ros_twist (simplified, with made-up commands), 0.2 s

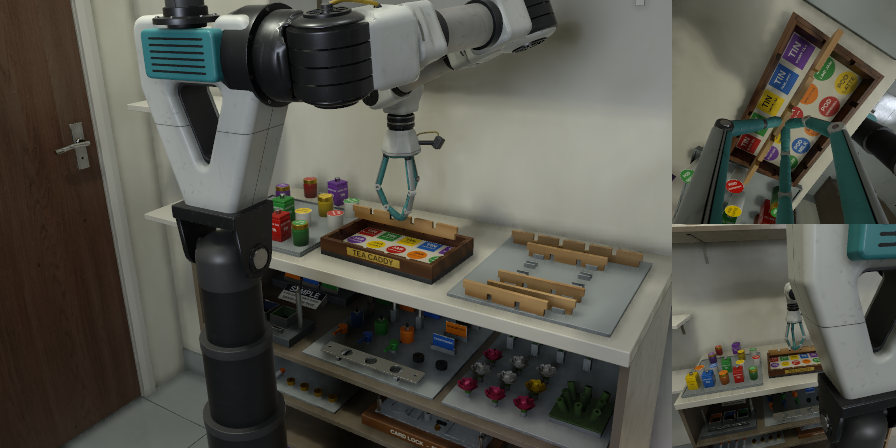R 546 -23 87, 0 0 -100, -100 9 0, 2, tips 0 -10 197, 3 5 197, -4 5 197. Base. Camera -679 -682 604, 77 53 -36, 55 -83 -4

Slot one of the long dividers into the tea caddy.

twist: {linear: {x: -0.001, y: 0.000, z: -0.018}, angular: {x: 0.00, y: 0.00, z: 0.00}}
gripper: {position: 0.052}
thumb: {thumb_x: 0.000, thumb_y: 0.000, thumb_z: 0.000}
index: {index_x: 0.000, index_y: 0.000, index_z: 0.000}
middle: {middle_x: 0.001, middle_y: 0.004, middle_z: 0.005}
cmd_vel: {linear: {x: 0.000, y: 0.000}, angular: {z: 0.00}}
